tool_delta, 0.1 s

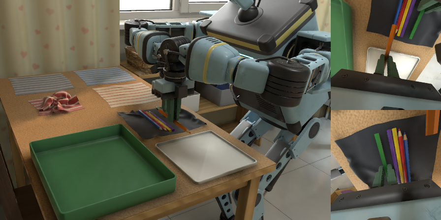R 32 476 1075, 1 100 -1, -87 0 -50, 11. L 45 418 914, 2 100 0, 85 -1 52, 10. Base. Camera 506, 2 40 92, 100 -5 0

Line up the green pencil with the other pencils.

R500500495500500500498 L500500500500500500498
